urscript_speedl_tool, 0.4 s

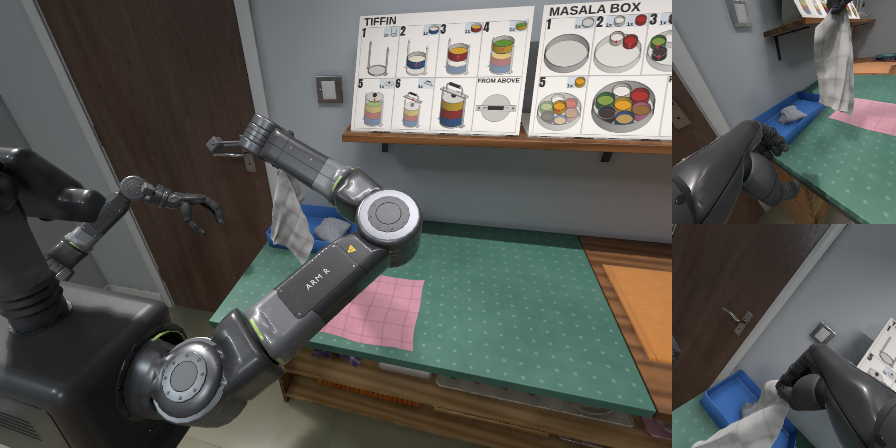R -175 352 819, -2 90 44, -4 -44 90, 0, tips 11 46 123, 18 51 126, 3 54 129, -12 47 122, -27 49 109. L -410 556 870, 44 86 -25, -75 20 -64, 45, tips 15 -17 125, 21 -76 126, 4 -77 125, -12 -77 121, -28 -79 110. Base. Camera 1509, -4 55 83, 100 7 0

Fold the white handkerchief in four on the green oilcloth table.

speedl(in_tool([0.001, -0.010, -0.003, 0.01, 0.27, -0.58]), a=5) # right
rq_move(255) # right
set_thumb([0.000, 0.000, 0.000]) # right
set_index([0.000, 0.000, 0.000]) # right
set_middle([0.000, 0.000, 0.000]) # right
set_ring([0.000, 0.000, 0.000]) # right
set_little([0.000, 0.000, 0.000]) # right
speedl(in_tool([-0.010, -0.083, 0.020, -0.13, 0.03, 0.12]), a=5) # left
rq_move(124) # left
set_thumb([0.000, 0.003, 0.000]) # left
set_index([0.000, -0.007, 0.000]) # left
set_middle([0.000, -0.004, -0.001]) # left
set_ring([0.000, -0.007, 0.000]) # left
set_little([0.000, -0.007, 0.000]) # left
set_base([0.000, 0.000, 0.000])
